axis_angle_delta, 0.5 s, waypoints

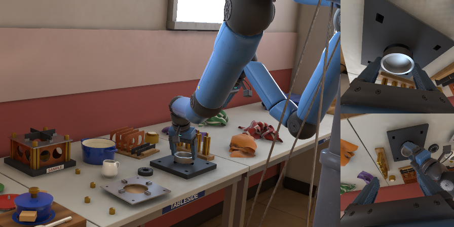R 570 -157 264, 48 12 -87, -26 97 0, 94. L 632 -69 60, 18 -33 -93, 88 48 0, 78. Base. Camera -689 996 613, 78 -58 -23, -58 -81 7

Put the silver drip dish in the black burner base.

right position: 0.0 0.0 0.0
left position: -0.1 0.1 -0.4; rotation: -0.12 -0.18 0.98 0.1; gripper: 6.8
base: 0.0 0.0 0.0
